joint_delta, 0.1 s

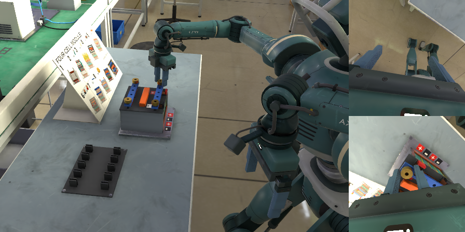R joints 74 82 -71 92 -93 92 159, 414 -505 153, 2 -2 -100, -51 86 -3, 34. L joints -14 128 38 121 131 -86 47, 328 257 330, 0 0 -100, 0 -100 0, 110. Torso joints 380. Base. Camera 600 699 824, -17 -81 -57, -98 17 4

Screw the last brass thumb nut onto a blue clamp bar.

R563502430497512492233506 L502502498498502500498500 T499 B500500500
